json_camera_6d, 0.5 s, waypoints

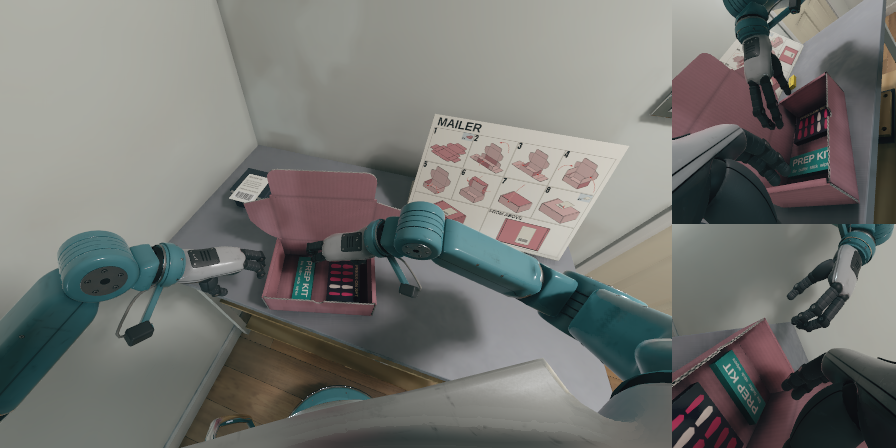R 5 76 538, -7 31 95, -99 -9 -5, 91, tips 15 -6 124, 21 100 126, 4 100 125. L -190 115 486, 3 52 85, -85 46 -25, 60, tips 15 -9 124, 21 -84 125, 4 -84 125. Base. Camera 581, 0 -62 -78
{"right": {"position": [0.005, 0.076, 0.538], "rotation": [-0.072, 0.946, -0.317, -0.995, -0.092, -0.048], "gripper": 0.091, "thumb": [0.015, -0.006, 0.124], "index": [0.021, 0.100, 0.126], "middle": [0.004, 0.100, 0.125]}, "left": {"position": [-0.190, 0.115, 0.486], "rotation": [0.527, 0.718, -0.456, -0.850, 0.462, -0.255], "gripper": 0.060, "thumb": [0.015, -0.009, 0.124], "index": [0.021, -0.084, 0.125], "middle": [0.004, -0.084, 0.125]}, "base": [0.000, 0.000, 0.000]}

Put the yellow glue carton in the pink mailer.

{"right": {"position": [0.199, 0.066, 0.545], "rotation": [0.013, 0.909, -0.416, -0.999, -0.006, -0.045], "gripper": 0.096, "thumb": [0.015, -0.009, 0.124], "index": [0.021, 0.102, 0.125], "middle": [0.004, 0.103, 0.125]}, "left": {"position": [-0.190, 0.115, 0.486], "rotation": [0.527, 0.718, -0.456, -0.850, 0.461, -0.255], "gripper": 0.060, "thumb": [0.015, -0.009, 0.124], "index": [0.021, -0.084, 0.125], "middle": [0.004, -0.084, 0.125]}, "base": [0.000, 0.000, 0.000]}
